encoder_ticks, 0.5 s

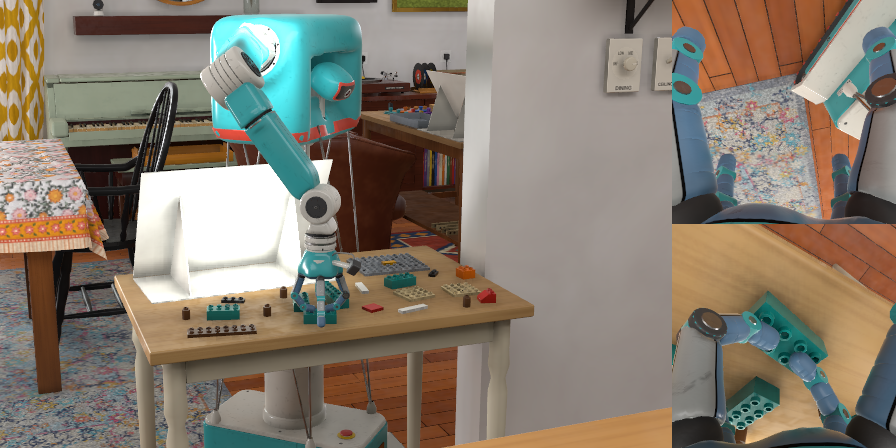R joints 47 79 -97 82 -85 38 -14, 337 -564 759, -1 -1 -100, -90 -43 1, 16, tips 0 -14 111, 94 0 110, 0 15 111, -91 0 113. L joints -39 6 3 48 62 -14 98, -131 349 476, 7 -3 -100, 97 -22 8, 126, tips 0 73 123, 73 0 123, 0 -73 123, -73 0 123. Torso joints 513. Base. Camera 1049 -2120 1339, -39 89 -23, 92 40 0
2586,2951,943,2985,1083,2476,1886,16,0,-14,111,94,0,110,0,15,111,-91,0,113,1607,2119,2077,2593,2756,1887,3158,126,0,73,123,73,0,123,0,-73,123,-73,0,123,513,0,0,2048

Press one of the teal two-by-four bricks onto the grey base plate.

2605,2989,948,3028,1077,2498,1896,1,0,-11,109,84,0,117,0,10,108,-87,0,115,1607,2118,2077,2593,2755,1887,3158,126,0,73,123,73,0,123,0,-73,123,-73,0,123,513,0,0,2048
